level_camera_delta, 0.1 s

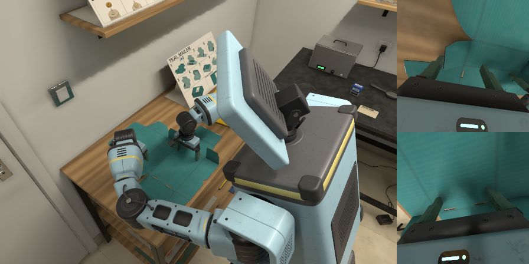R -44 987 823, 1 100 1, -81 0 58, 102. L -253 943 709, 7 99 12, 59 -14 80, 85. Base. Camera 1802, 1 72 70, 100 -1 0

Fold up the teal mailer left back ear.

R501510500500500499499 L509485513513500490499 B500500500
